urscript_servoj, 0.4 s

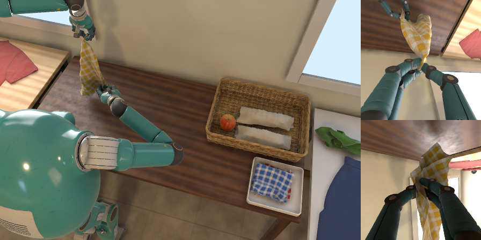R joints 41 44 -48 124 14 -39 -51, 478 2 923, 65 68 -34, -72 70 0, 0, tips 0 -7 147, 12 5 148, -12 5 147. L joints 150 37 -119 78 -54 78 153, 527 54 1183, 29 18 -94, -16 98 14, 0, tips 0 7 146, 12 -5 147, -12 -2 147. Torso joints 468. Base. Camera -381 -610 2050, 56 15 -81, 28 -96 2
servoj([0.7076, 0.7703, -0.8296, 2.1565, 0.2519, -0.6863, -0.8962]) # right
rq_move(255) # right
set_thumb([0.000, -0.007, 0.147]) # right
set_index([0.012, 0.005, 0.148]) # right
set_middle([-0.012, 0.005, 0.147]) # right
servoj([2.6170, 0.6383, -2.0694, 1.3648, -0.9507, 1.3535, 2.6696]) # left
rq_move(255) # left
set_thumb([0.000, 0.007, 0.146]) # left
set_index([0.012, -0.005, 0.147]) # left
set_middle([-0.012, -0.002, 0.147]) # left
set_torso([0.468])
set_base([0.000, 0.000, 0.0000])

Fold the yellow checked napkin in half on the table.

set_thumb([0.000, 0.005, 0.142]) # right
set_index([0.012, -0.006, 0.143]) # right
set_middle([-0.012, -0.002, 0.144]) # right
set_thumb([0.000, 0.000, 0.143]) # left
set_index([0.012, 0.001, 0.144]) # left
set_middle([-0.012, 0.005, 0.144]) # left
